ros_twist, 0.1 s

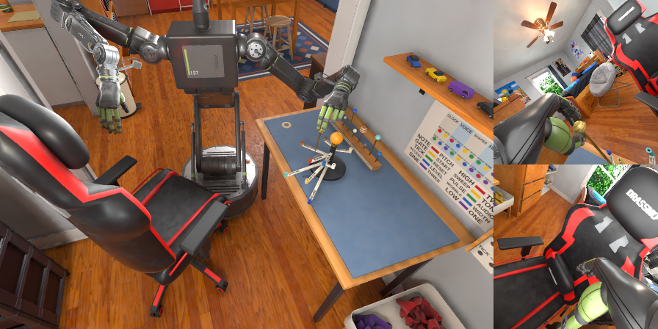R 380 -289 989, 0 0 -100, 100 0 0, 96, tips 15 -12 123, 21 106 124, 4 106 125, -13 107 122, -28 104 102. L 458 435 990, 49 -28 -82, -71 42 -57, 19, tips 16 -28 124, 24 -63 125, 6 -61 125, -10 -43 56, -22 -42 51. Base. Camera 1181 142 1604, -67 2 -74, 4 100 -1

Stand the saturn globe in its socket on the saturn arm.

right_twist: {linear: {x: 0.004, y: -0.001, z: -0.002}, angular: {x: 0.00, y: 0.00, z: 0.00}}
right_gripper: {position: 0.096}
right_thumb: {thumb_x: 0.000, thumb_y: 0.000, thumb_z: 0.000}
right_index: {index_x: 0.000, index_y: 0.000, index_z: 0.000}
right_middle: {middle_x: 0.000, middle_y: 0.000, middle_z: 0.000}
right_ring: {ring_x: 0.000, ring_y: 0.000, ring_z: 0.000}
right_little: {little_x: 0.000, little_y: 0.000, little_z: 0.000}
left_twist: {linear: {x: 0.153, y: -0.092, z: -0.126}, angular: {x: -0.07, y: 0.00, z: -0.59}}
left_gripper: {position: 0.005}
left_thumb: {thumb_x: 0.000, thumb_y: 0.000, thumb_z: 0.000}
left_index: {index_x: 0.000, index_y: 0.000, index_z: 0.000}
left_middle: {middle_x: 0.000, middle_y: 0.000, middle_z: 0.000}
left_ring: {ring_x: 0.000, ring_y: 0.000, ring_z: 0.000}
left_little: {little_x: 0.000, little_y: 0.000, little_z: 0.000}
cmd_vel: {linear: {x: 0.000, y: 0.000}, angular: {z: 0.00}}
